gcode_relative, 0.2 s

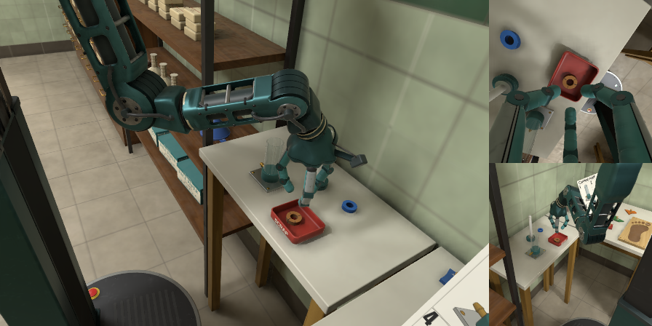R 457 -163 95, 1 0 -100, -99 -13 -1, 36, tips 0 -26 153, 23 13 152, -23 13 152. Base. Camera 138 -617 558, 30 75 -60, 94 -33 6

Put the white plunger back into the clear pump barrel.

G91 G1 X14.0 Y12.7 Z43.0 A0.0 B0.0 C0.0 S28.4
M100 (thumb) 0.0 3.9 -2.5
M100 (index) -5.7 -3.3 -3.0
M100 (middle) 6.2 -4.3 -3.0
